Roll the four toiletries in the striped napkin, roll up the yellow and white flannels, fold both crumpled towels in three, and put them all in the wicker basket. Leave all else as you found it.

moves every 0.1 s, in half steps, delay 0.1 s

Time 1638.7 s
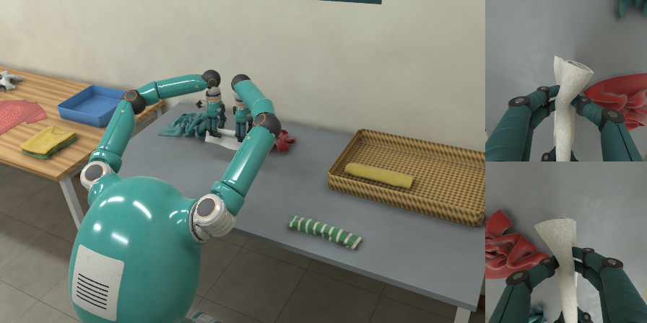C534 R485749654501600499449500414009t500486645i512512646m488513646e505695582 L457749670499600500550500586008t500512644i512487646m488487646e385696651

B507458500
B508458500
B508459500
B508459500
B507459500
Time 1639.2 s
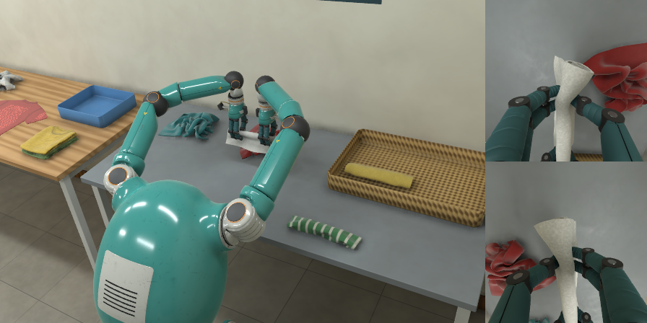C534 R507749647501600499449500414009t500486645i512512646m488513646e527695574 L479749662499600500550500586008t500512644i512487646m488487646e407696643

B507459500
B507459500
B507459500
B507460500
B507461500
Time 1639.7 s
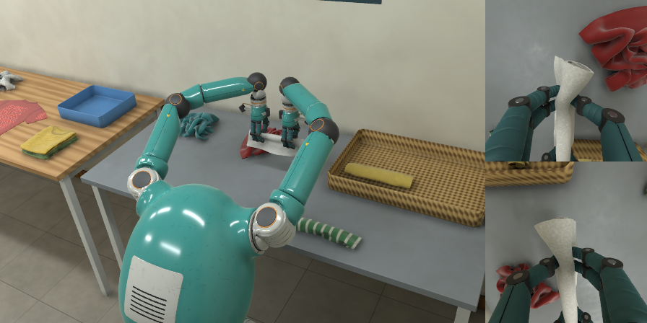C534 R528749639501600499449500414009t500486645i512512646m488513646e548695567 L500749654499600500550500586008t500512644i512487646m488487646e428696635

B507461500
B507461500
B507462500
B507463500
B507464500
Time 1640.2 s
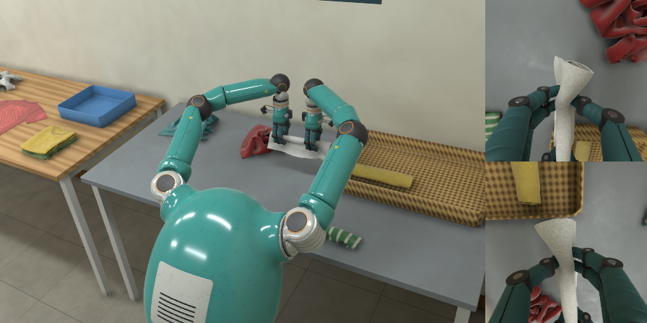C534 R548749632501600499449500414009t500486645i512512646m488513646e567695559 L520748647499600500550500586008t500512644i512487646m488487646e448696628

B506464500
B506465500
B506466500
B506467500
B506468501
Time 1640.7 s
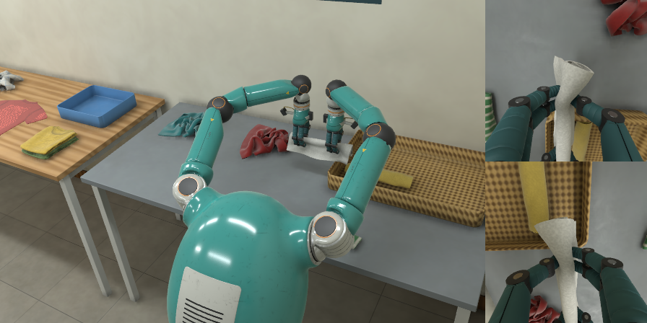C534 R565749625501600499449500414009t500486645i512512646m488513646e585695553 L537749641499600500550500586008t500512644i512487646m488487646e466696622

B506470501
B505471500
B505472499
B505473500
B505474500
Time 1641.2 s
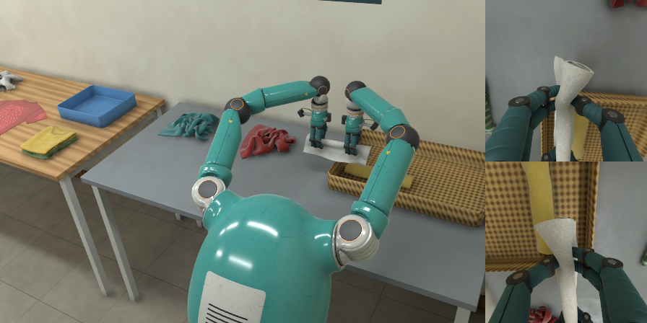C534 R580749620501600499449500414009t500486645i512512646m488513646e600695548 L552748636499600500550500586008t500512644i512487646m488487646e480696617

B504475500
B504477500
B504478500
B504479500
B503481500
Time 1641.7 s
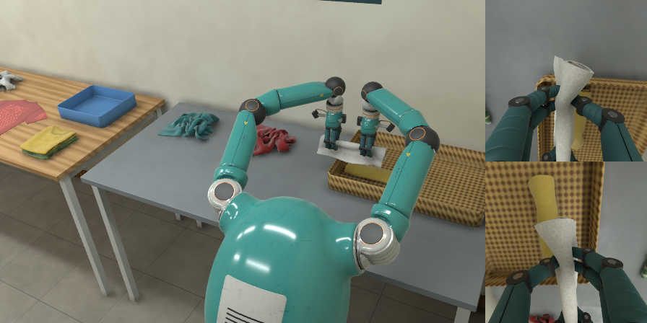C534 R592749616501600499449500414009t500486645i512512646m488513646e612695544 L564749631499600500550500586008t500512644i512487646m488487646e492696612

B503483500
B503484500
B503486500
B502487500
B502489500
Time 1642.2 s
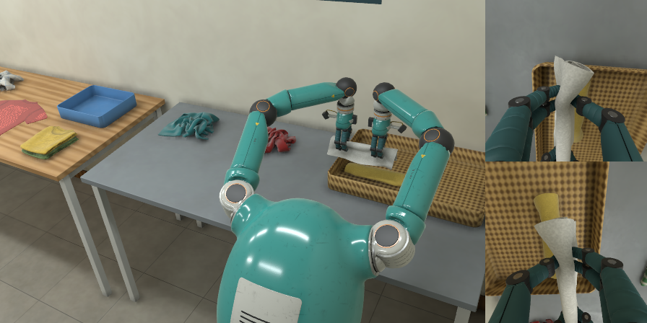C534 R600749613501600499449500414009t500486645i512512646m488513646e620695541 L572749629499600500550500586008t500512644i512487646m488487646e500696610

B502490500
B501492500
B501494500
B501495500
hold
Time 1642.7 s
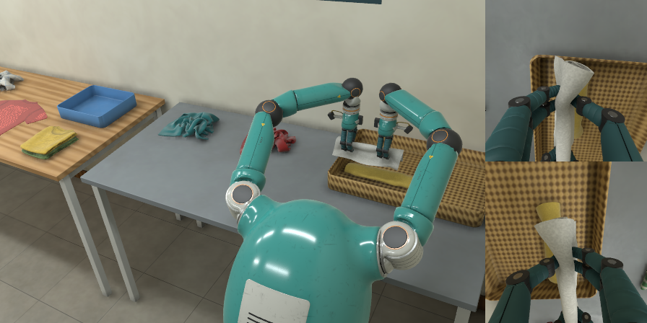C534 R604749612501600499449500414009t500486645i512512646m488513646e624695539 L576748627499600500550500586008t500512644i512487646m488487646e504696608

B500498500
hold
hold
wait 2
R500504500 L500504500
R502508499 L502508499
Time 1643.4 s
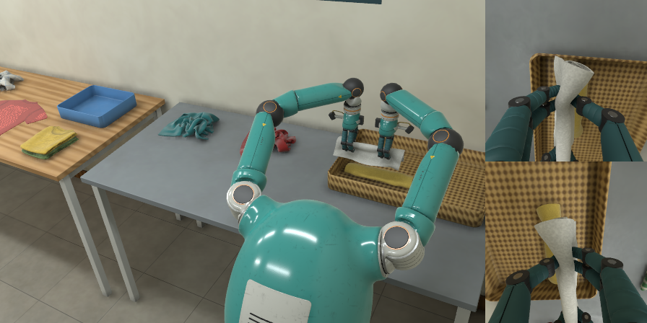C534 R605749612501600499449500414009t500486645i512512646m488513646e624695539 L576749627499600500550500586008t500512644i512487646m488487646e505697608

R504510498 L504510500
R505510497 L504510500
R504512498 L504512500
R504512500 L504512498
R504510500500502500500 L504510498500502500500
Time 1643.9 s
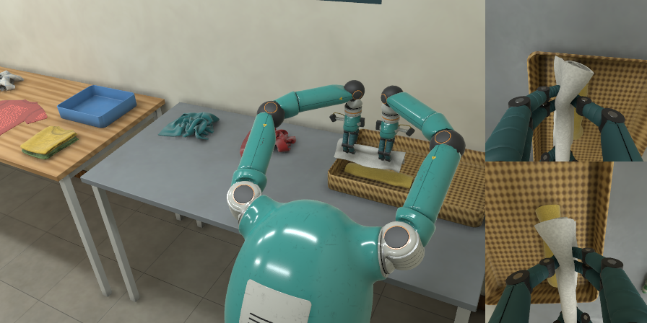C534 R605752611501600499449500414009t500486645i512512646m488513646e626696539 L577751627499600500550500586008t500512644i512487646m488487646e505698608

R504510498 L504510498
R504510498 L504510498
R504510498 L504510500
R504510498 L504512500
R504512498 L504512500
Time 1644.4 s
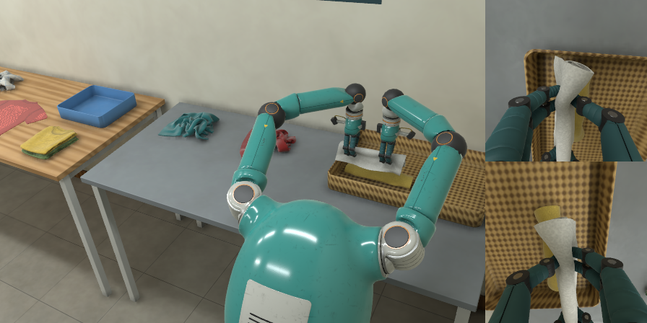C534 R606755611501600499449500414009t500486645i512512646m488513646e627698538 L578754626499600500551500586008t500512644i512487646m488487646e506699609

R504512498 L504512498
R504512498 L502510499
R504510500 L502510499
R504510500 L504510500499502498500
R504510498500502500500 L504510500
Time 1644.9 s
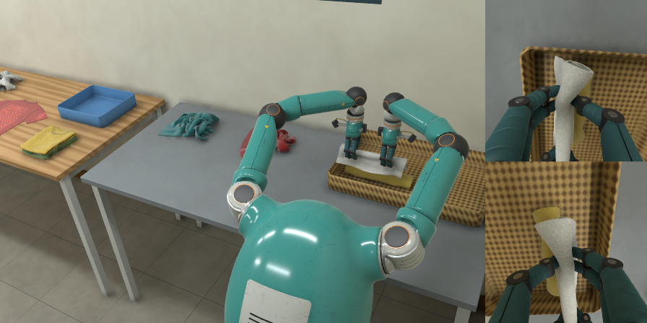C534 R607758610500600499449500414009t500486645i512512646m488513646e629699538 L579757626499600500551500586008t500512644i512487646m488487646e507701609

R504512498 L504510500
R504512498 L504512498
R504510498 L502512499
R502510499 L502510499
R502510499 L502510499
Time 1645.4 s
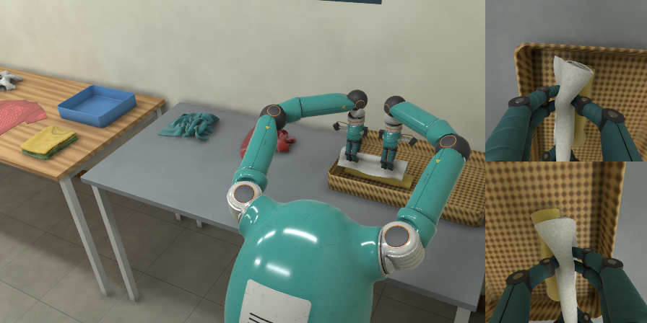C534 R608761610500600499448500415009t500486645i512512646m488513646e630700538 L580760626500600500552500585008t500512644i512487646m488487646e507702609

R504512500e501498497 L503512501
R504510500501502502500 L504512500
R502510499 L504510498
R502512499 L502510499
R502512499 L500510500
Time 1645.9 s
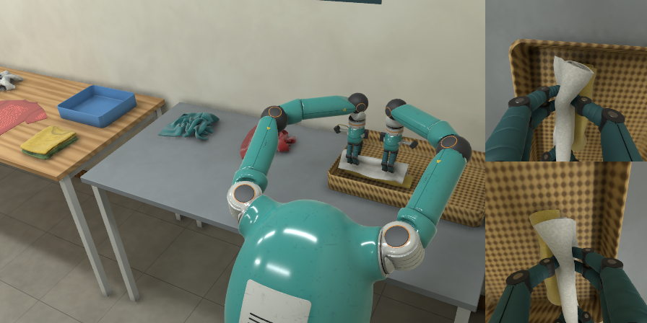C534 R609764610500600500447500415009t500486645i512512646m488513646e631701537 L581763625500600500552500585008t500512644i512487646m488487646e508703610

R501510497 L500512500500502500500
R499510498 L500512500
R500512500 L500512500
R500512500 L499512498
R500512500 L499512498
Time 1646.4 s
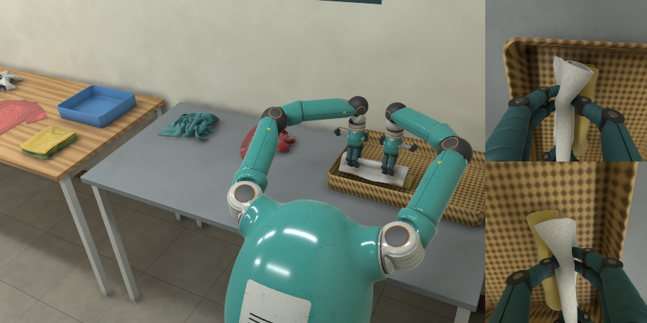C534 R609767609500600500447500415009t500486645i512512646m488513646e631702537 L581766625500600500553500585008t500512644i512487646m488487646e508705610

R499512498 L500510500
R499512498 L500510500
R499510498 L499512498
R499510498 L498512496
R499510498 L498510496
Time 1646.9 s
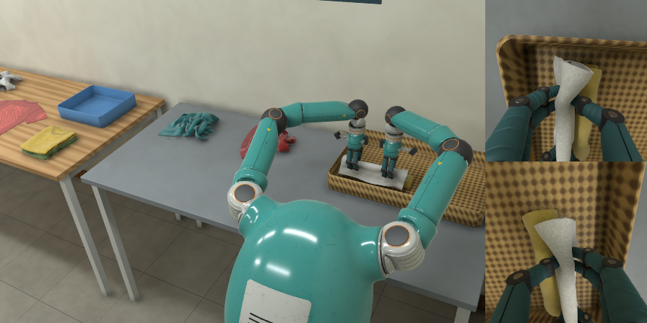C534 R609770609500600500447500415009t500486645i512512646m488513646e632703538 L581769625500600500553500585008t500512644i512487646m488487646e508706611

R498512496498500501500 L498510496498500501500
R497510495 L498510496
R497510495498500501500 L497510495496500502500
R497508495496500502500 L495508496496500502500
R496508493 L497508495496500502500
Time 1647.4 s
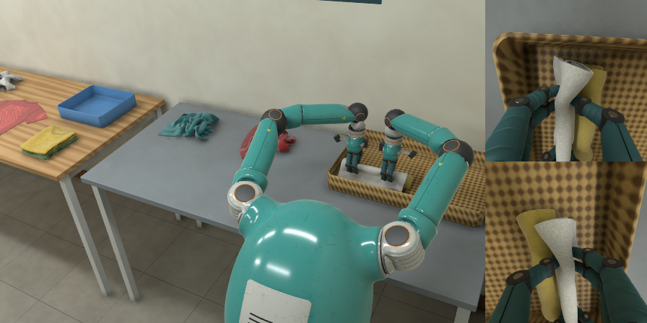C534 R608773608499600498447498415009t500487644i512512646m488513646e633705538 L580772624499600498552502585008t500512644i512487646m488487646e507707611

R496508493496500502500 L496508493
R496508493 L496508493496500502500
R495508496496500502500 L494508494
R497508495 L496508493496500502500
R496508493496500502500 L497508495m500506498
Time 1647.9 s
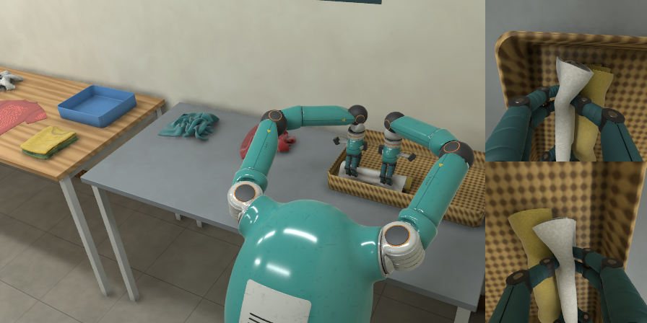C534 R607775606497600495448494415009t500487644i512512646m488513646e633706538 L579774622497600495552505585007t500511644i512487646m488487646e507708612

R496508493496500502500e498498501 L497510495496500502500
R497510495495500503500 L494510494496500505500
R497508495495500503500 L494508494494500506500
R496510493494500506500t500507498 L496508493493500504500
R496508493494500506500 L497508495493500504500
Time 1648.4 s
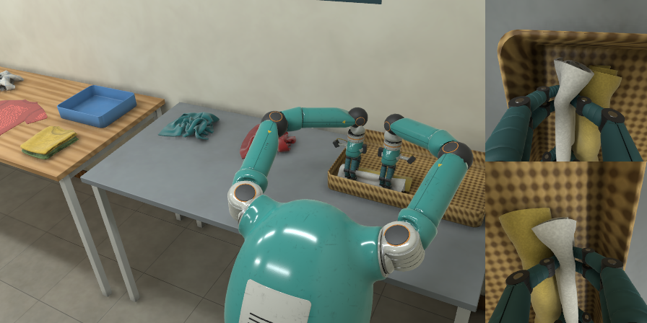C534 R606777604495599491448490415009t500487644i512512646m488513646e633707539 L578776620494599491552511585007t500511644i512487646m488487646e508710612

R496508493493500504500 L497510495493500504500
R497508495493500504500 L496510493493500504500
R497510495493500504500 L496510493493500504500
R497508495495500503500 L497508495495500503500
R497506495496500502500 L495508496497500504500
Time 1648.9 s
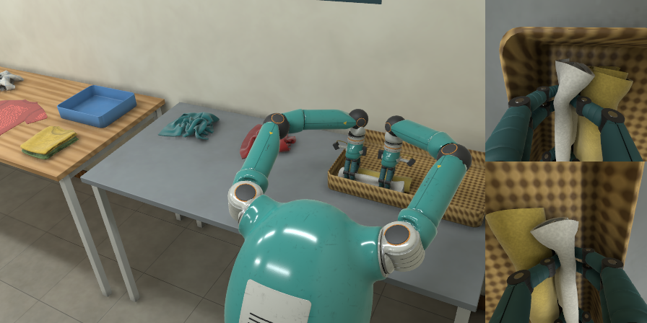C534 R605780602491598485448483416008t500487645i512513646m488513646e632709540 L577779618491598485552518584007t500511644i512486646m488487646e509712612

R498504496496500502500
L499504498498500501500
L500502500
hold
hold
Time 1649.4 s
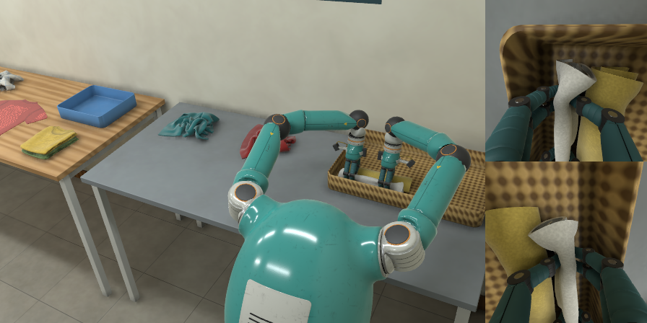C534 R604780602490598483449481416008t500488645i512513646m488513646e632710540 L577779618490598484551519584007t500511644i512486646m488487646e510713612

hold
R501500502
L499500503t500496498m500505498
R503498501t500505498 Lt500497499i500505499m500504499
Ri500496499m500496499 L499498503i500504499m500503499
R501498502t500501500i500499500m500498500 Lt500501500i500502499m500501499
R501498502t500495500i500504500m500503500 L501498502498500501500t500506501i500497500m500496500
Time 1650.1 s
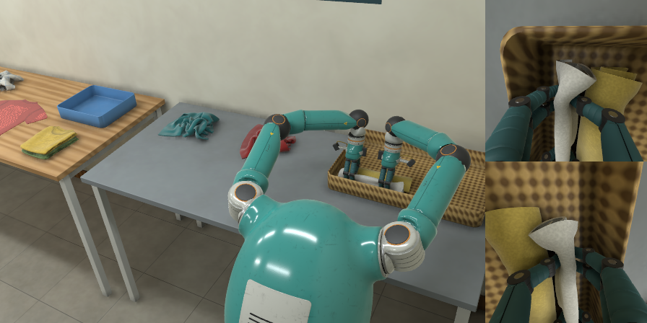C534 R605780602490598483449481416009t500488645i512513646m488514646e632710540 L577779618490598484551519584008t500512644i512486647m488487646e510712612

Rt500494501i500505500m500504500 L501498502t500507501i500496500m500495500
R503498501t500491501i500507500m500507500 L501498502t500510501i500493500m500493500
R503496501t500492501m500506500 L501498502t500508501m500494500
R501496502t500492500i500505500m500506500 L501496502t500509501i500494500m500494500
R499496503t500497500m500503500 L503494501t500504500m500497500
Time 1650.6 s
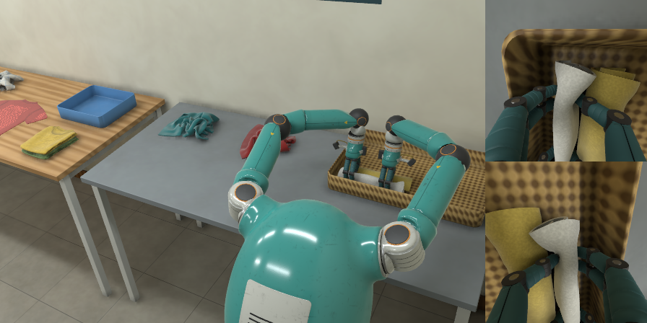C534 R605779602490598483449480416026t500478646i512521647m488521646e632710540 L577778619490598483551520583026t500522645i512480647m488479646e510713612

R500496504t500497500i500504500m500504500 L504494503t500503500i500496500m500496500
R502496504 L502496504i500497500
R501496502t500496500i500505500m500505500 L501496502503500501500t500503500i500495500m500495500
R501496502502500499500 L501496502t500503500
R501496502t500496500i500504500m500504500 L501496502t500504500i500496500m500496500
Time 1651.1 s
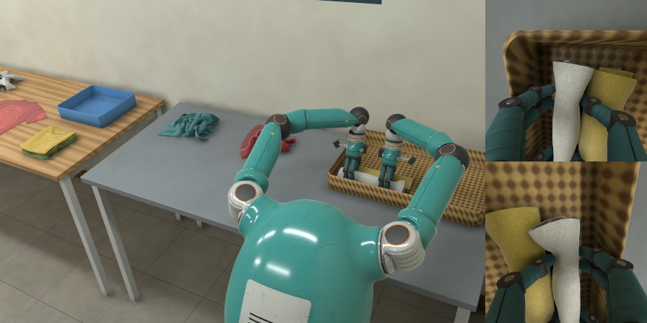C534 R605778603490598483449481416036t500473646i512526647m488526647e632710541 L577777619489598484551519584036t500527646i512474647m488474646e511712612

R501496502m500502500
R501498502 L501498502
hold
hold
hold
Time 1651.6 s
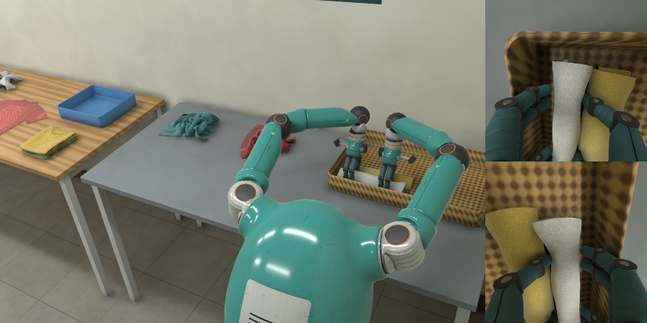C534 R605777604490598484448481416042t500470646i512529647m488529647e631709541 L578776620489598484551519584043t500530646i512471647m488471646e511712611

R500496500i500501500m500501500 L500496500
R500490500502500499500t500498500i500502500m500502500 L500492500501500497500t500502500i500498500m500498500
R501484502 L500486500503500496500
R500482500502500499500t500497500i500503500m500503500 L500482500t500503500i500497500m500497500
R500482500504500498500e496482497 L500480500504500498500
R502478499t500498500i500502500m500502500 L500478500504500498500t500502500i500498500m500498500
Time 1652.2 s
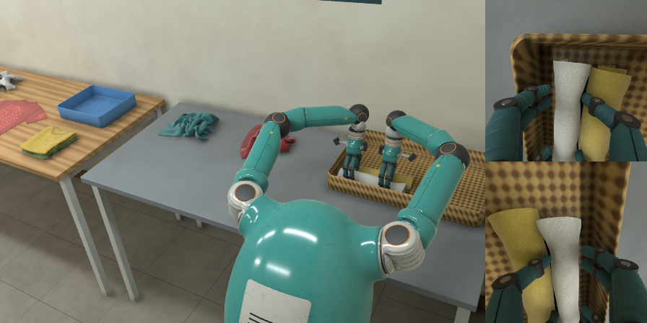C534 R605774604491599485448483416046t500468646i512531647m488531647e631707540 L578773620491599485552517584047t500533646i512469647m488469646e510710611

R500470500505500497500 L500470500504500495500
R501462502507500496500m500501500 L500462500506500494500
R501450502509500495500 L500452500509500495500e488464491
R500444500510500493500 L500444500511500494500
R499440498511500492500 L500440500512500493500
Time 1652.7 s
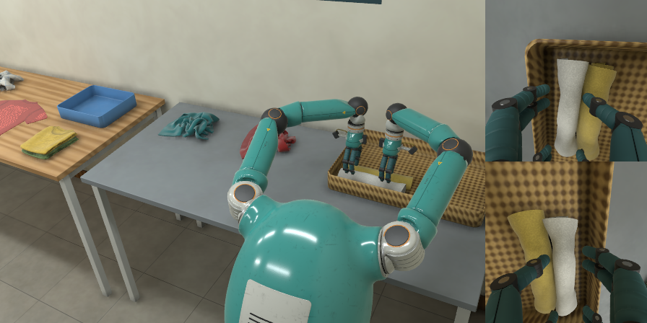C534 R606764604495600492448490415049t500466646i512532647m488532647e631700536 L578763620495600492552510585049t500534646i512468647m488467646e507702610

R500442500511500494500e497464481 L501442502512500493500
R500454500509500495500 L500452500509500495500
R500468500507500496500 L500466500505500497500
R500484500 L501484502
L501494502
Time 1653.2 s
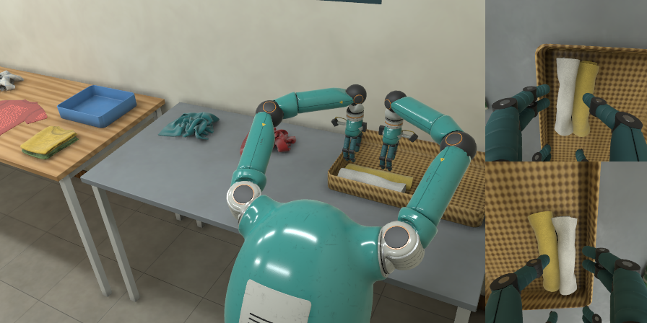C534 R606751604500600500448500415049t500466646i512532647m488533647e631694533 L578751620500600500553500585049t500534646i512467647m488467646e504696608

hold
hold
R500500500
B500501500
B500504500
B499507500
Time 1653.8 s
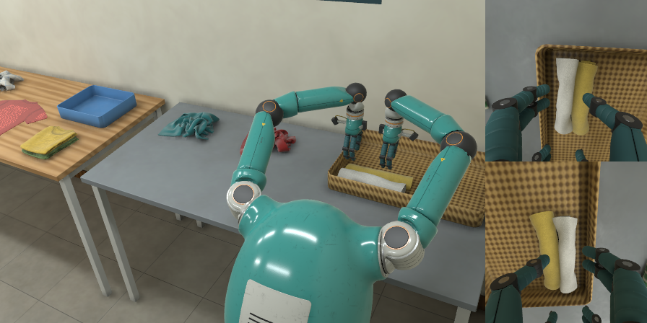C534 R606751605500600500448500415049t500466646i512532647m488533647e630694533 L578750621500600500553500585049t500534646i512467647m488467646e504696608

B499509500
B498512500
B498515500
B498517500
B498520500
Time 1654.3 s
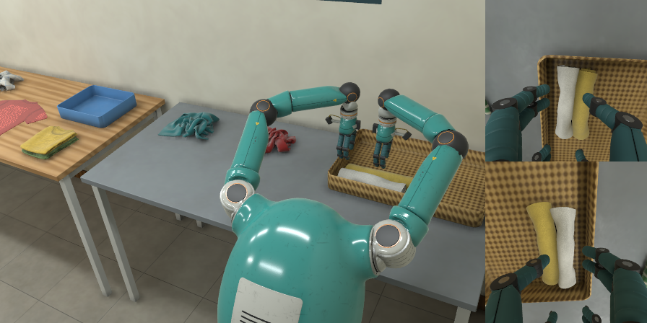C534 R599751607500600500448500415049t500466646i512532647m488533647e624694536 L571750623500600500553500585049t500534646i512467647m488467646e497696611

B497522499
B497524499
B497526500
B497529500
B497531500
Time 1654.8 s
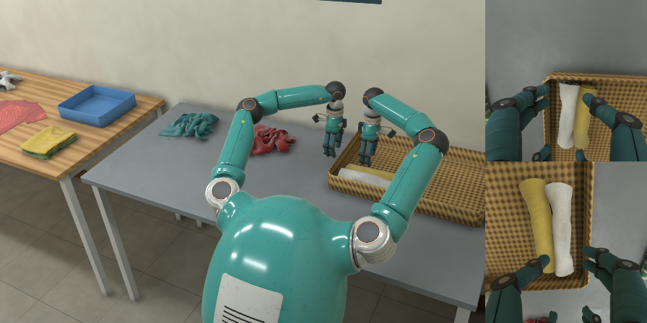C534 R587751613500600500447500415049t500466646i512532647m488533647e612694541 L559750629500600500553500585049t500534646i512467647m488467646e485696616

B496532499
B496533499
B496535500
B496536500
B495537500
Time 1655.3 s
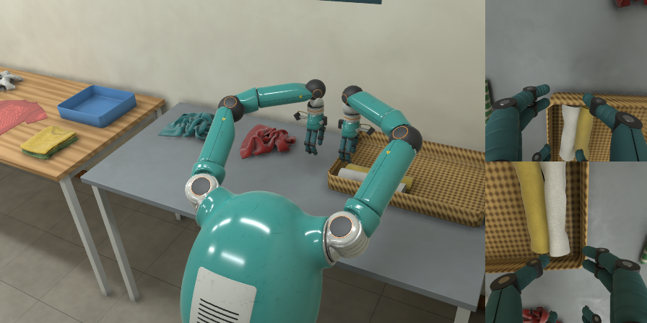C534 R570751620500600500447500415049t500466646i512532647m488533647e595694548 L542750636500600500553500585049t500534646i512467647m488467646e468696624

B495539499
B495540499
B496540499
B496540500
B495540500
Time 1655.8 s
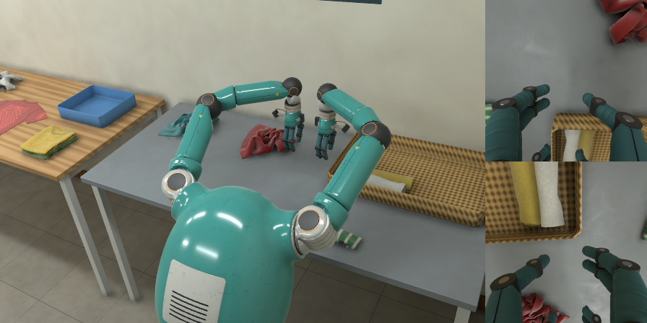C534 R551751628500600500447500415049t500466646i512532647m488533647e575694557 L523750644500600500553500585049t500534646i512467647m488467646e449696632

B495540500
L499500498 B495540499
B496540499
B496539499
B495538500
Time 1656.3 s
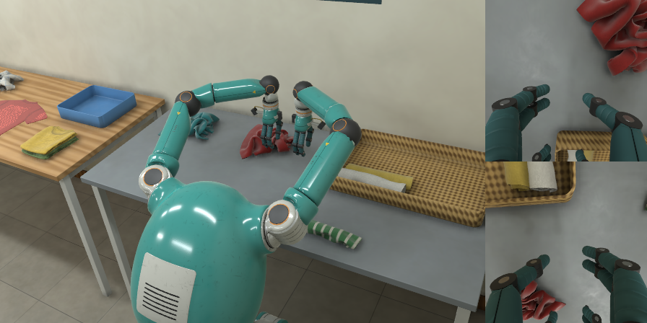C534 R531751637500600500447500415049t500466646i512532647m488533647e555694565 L503751653500600500553500585049t500534646i512467647m488467646e429696641

B495537500
B496536500
B496535499
B496534499
B496532500
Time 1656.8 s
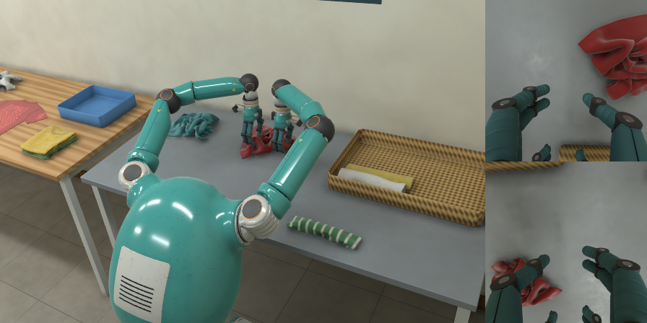C534 R513751644500600500447500415049t500466646i512532647m488533647e537694573 L485751661500600500553500585049t500534646i512467647m488467646e411696649

B497530500
B497528500
B497526499
B497524500
B497522500
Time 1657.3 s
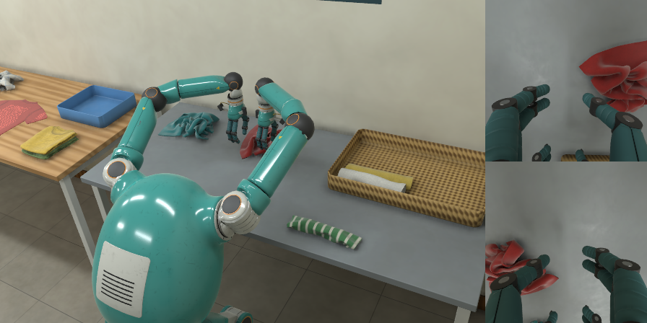C534 R500751650500600500447500415049t500466646i512532647m488533647e524694579 L472751667500600500553500585049t500534646i512467647m488467646e398696655

B498520500
B498518499
B498515500
B498512500
B499509500
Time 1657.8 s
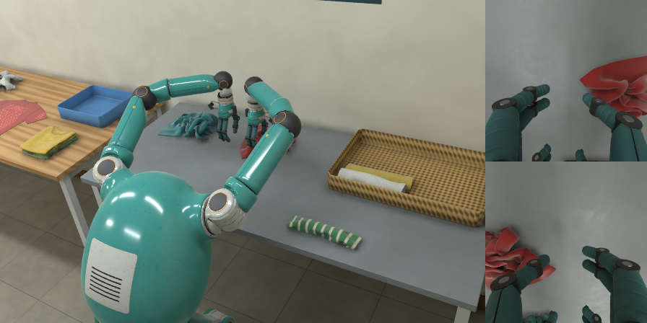C534 R491751654500600500447500415049t500466646i512532647m488533647e515694582 L463750670500600500553500585049t500534646i512467647m488467646e390696658

B500506500
B500504500
hold
hold
hold
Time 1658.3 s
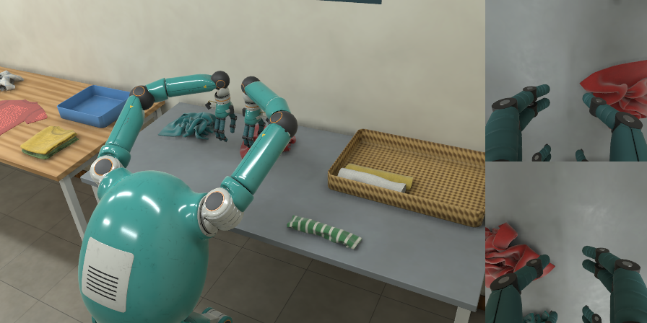C534 R490751655500600500447500415049t500466646i512532647m488533647e514694583 L462750671500600500553500584049t500534646i512467647m488467646e388696659

hold
hold
hold
R496502509500508500500 L489500506500506500500t500499500
R492506518500516500500t500501500i500499500m500499500 L477500512500514500500i500501500
R487512530500524500500t500505499i500497499m500497499 L462500518500522500500t500496499i500503499m500503499
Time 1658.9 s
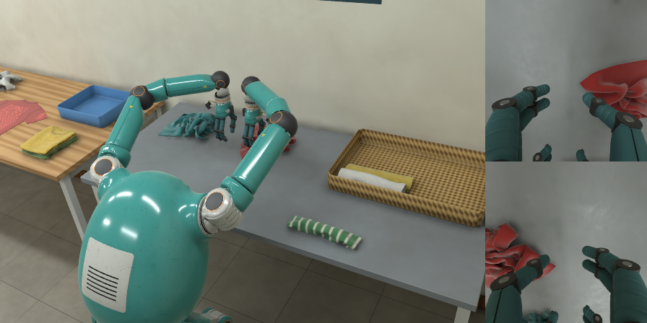C534 R489752656500600500443500418049t500466646i512532647m488533647e512695585 L460750672500600500556500583049t500534646i512467647m488467646e386696660

R483516536500530500500t500503500i500497500m500497500 L453498523500526500500t500497500i500503500m500503500
R482516542500532500500t500506499i500495499m500495499 L450498525500528500500t500494499i500505499m500505500
R482516542500534500500t500501500i500498500m500498500 L450498525500530500500t500498500i500503500m500502500
R482516539500534500500t500504500i500497500m500498500 L450498525501530502500t500496500i500503500m500503500
R482518539500534500500t500508498i500494499m500494499e457512535 L452498524501530502500t500491498i500507499m500507499
